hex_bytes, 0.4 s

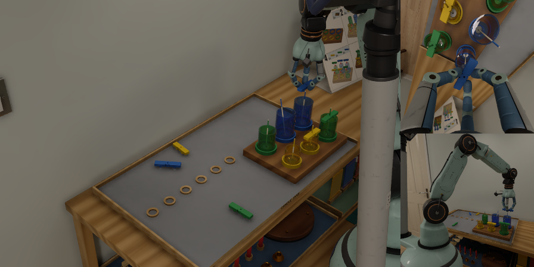R 307 766 1329, 0 100 1, -71 0 70, 19, tips 0 -20 147, 13 8 146, -15 9 146. Base. Camera 948, 0 58 81, 100 1 0

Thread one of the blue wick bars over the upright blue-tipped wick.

8128008F5801801843F93800800800800800800800800800800800800
